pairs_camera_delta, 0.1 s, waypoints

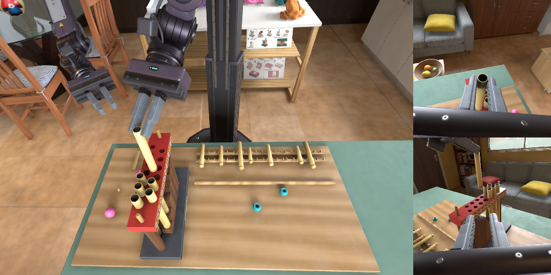R -264 -81 579, 62 68 -40, -79 50 -37, 23. L -118 -16 395, -29 95 -13, -93 -24 27, 15. Base. Camera 662, -5 -65 -76

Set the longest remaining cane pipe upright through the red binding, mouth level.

R: position x=+0 y=+0 z=+0 rotation rx=+0.2 ry=-0.5 rz=+0.1 | L: position x=-1 y=+15 z=+16 rotation rx=+0.1 ry=+0.0 rz=+0.0 grip=-15 | base forward=+0 left=+0 turn_left=+0.0
